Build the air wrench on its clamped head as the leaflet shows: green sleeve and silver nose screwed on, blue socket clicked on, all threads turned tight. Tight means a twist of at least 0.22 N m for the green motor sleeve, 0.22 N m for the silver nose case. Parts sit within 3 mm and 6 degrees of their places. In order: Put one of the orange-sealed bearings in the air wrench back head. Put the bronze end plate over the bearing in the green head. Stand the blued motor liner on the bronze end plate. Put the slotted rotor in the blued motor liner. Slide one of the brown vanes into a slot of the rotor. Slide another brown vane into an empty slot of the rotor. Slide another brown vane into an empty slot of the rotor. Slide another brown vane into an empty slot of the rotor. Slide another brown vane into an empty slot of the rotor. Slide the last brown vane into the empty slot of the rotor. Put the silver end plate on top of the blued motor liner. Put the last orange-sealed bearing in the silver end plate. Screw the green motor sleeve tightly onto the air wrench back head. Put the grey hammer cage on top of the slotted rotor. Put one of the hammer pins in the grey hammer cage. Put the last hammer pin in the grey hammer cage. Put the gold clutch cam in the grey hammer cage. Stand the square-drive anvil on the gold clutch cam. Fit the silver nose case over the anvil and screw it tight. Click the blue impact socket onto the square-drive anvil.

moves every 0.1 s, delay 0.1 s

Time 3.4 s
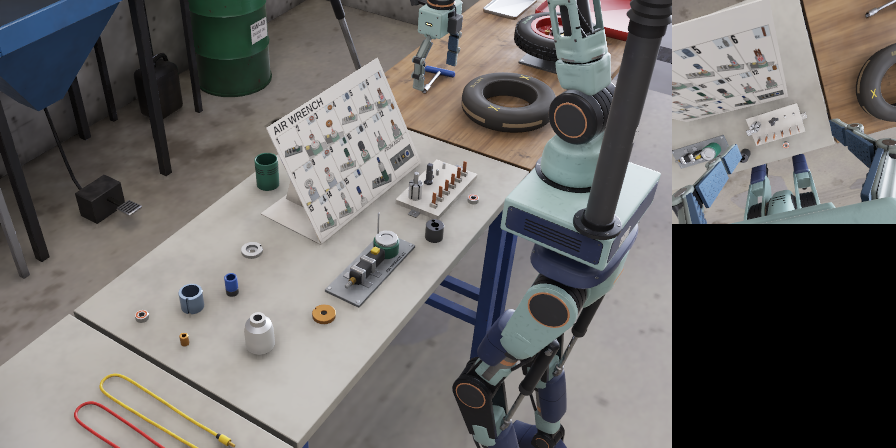C539 R557732671500600500561500580138e598618606

B500509501
B500515502
B499520503
B499525504
B499529504
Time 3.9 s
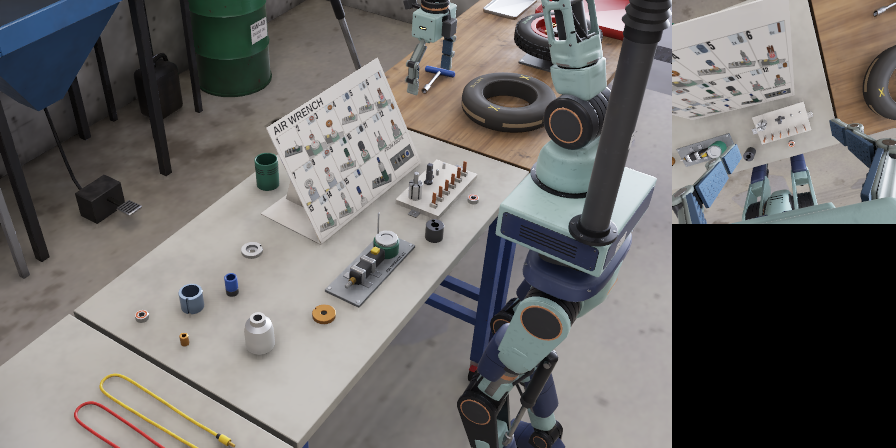C539 R553732664500600500560500580138e595618601

B499532504
B499534505
B499536505
B499536505
B499536505
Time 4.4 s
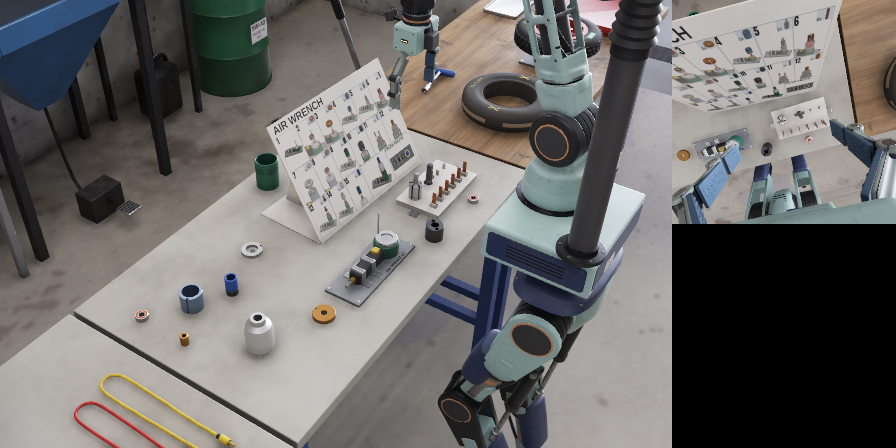C539 R541731648500600500559500581138e584618586

B499534505
B499531505
B499527504
B499524503
B499519502
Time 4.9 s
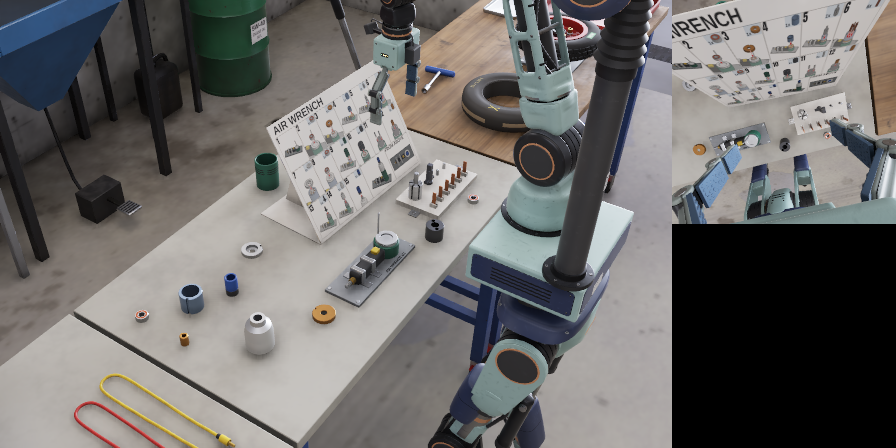C539 R530731633500600501557500582138e574618571

B499513502
B500507501
hold
hold
hold
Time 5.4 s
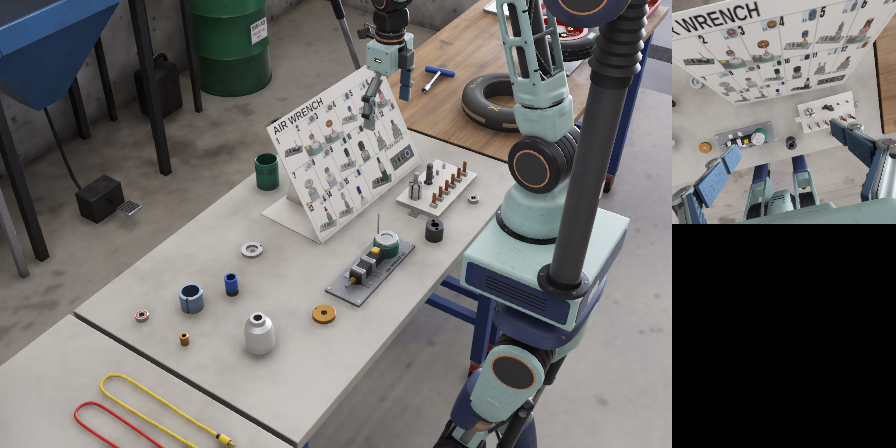C539 R527731628500600501557500582138e571618565

hold
hold
R504504501500500500460
R510508502500500500460
R520515504500500500460
R528522506500501500460
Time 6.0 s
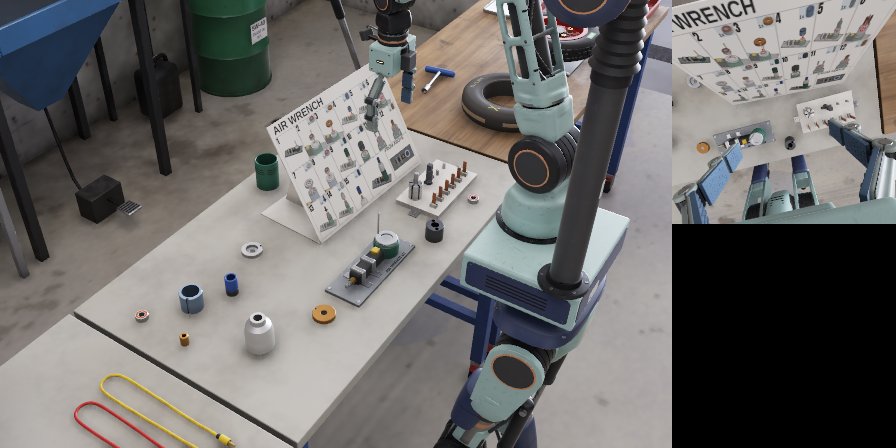C539 R529733629500600500557500582130e571618566

R536528508500501500460
R539531509500501500460
R541533508500501500461
R541534508
R541533509500501500500
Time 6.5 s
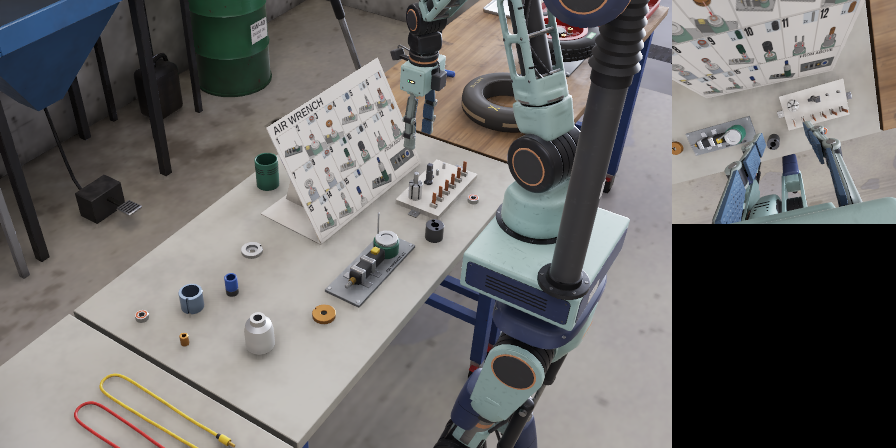C539 R547748633500600500558500581060e572620572

R540533508
R540535508501501500500
R539536508
R537536508501501499500
R535538507500502499500
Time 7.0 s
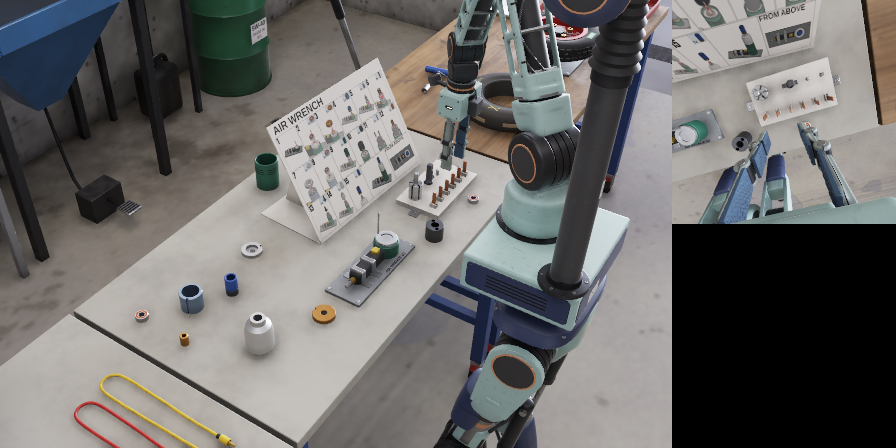C539 R569767637499600500559500581050e575626586

R528537506
R520533505
R512525503
R505517501
hold
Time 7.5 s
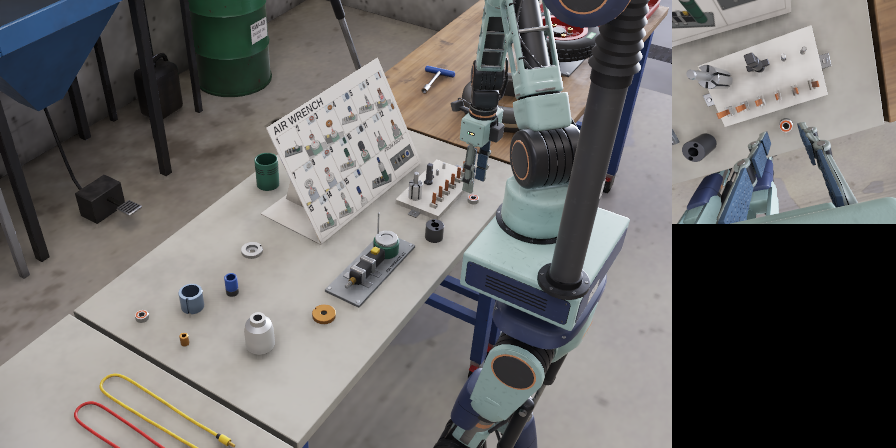C539 R583786640500600500561500580050e580636602

R500502500
hold
hold
hold
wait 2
R500504500
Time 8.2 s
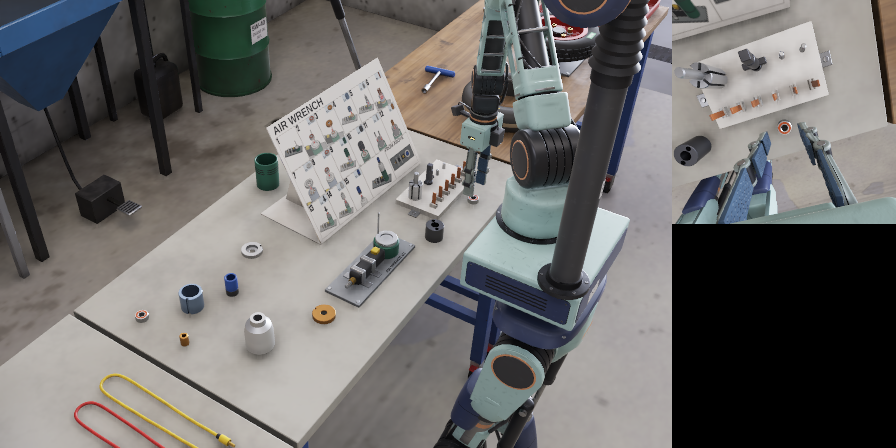C539 R583788640500600500561500580050e581638604

R500509500
R501515501
R501517501
R500514500
R500509500
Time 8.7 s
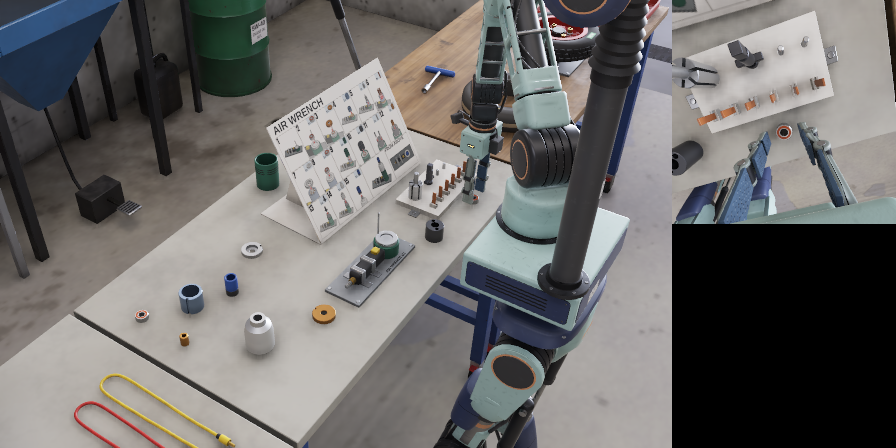C539 R583793641500600500560500580050e581642608

R500504500
hold
hold
R500500500501500500460
R500500500500500500460
R500500500500500500460
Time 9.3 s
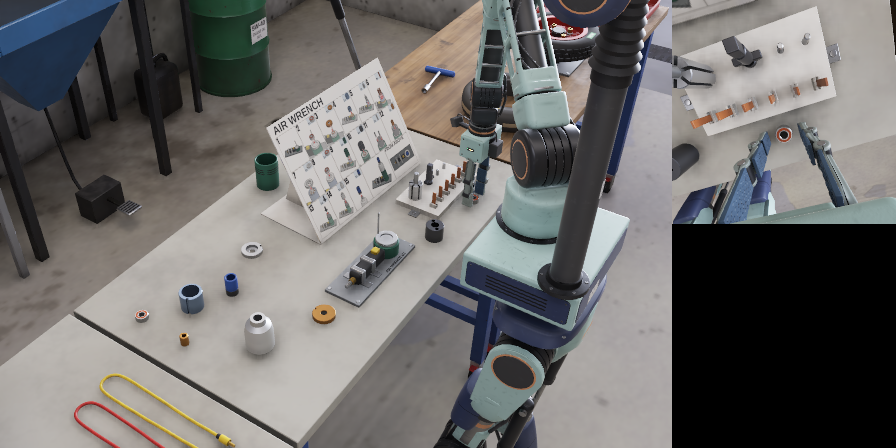C539 R583796641500600501561499580049e581643609

R500500500500500500460
hold
hold
hold
hold
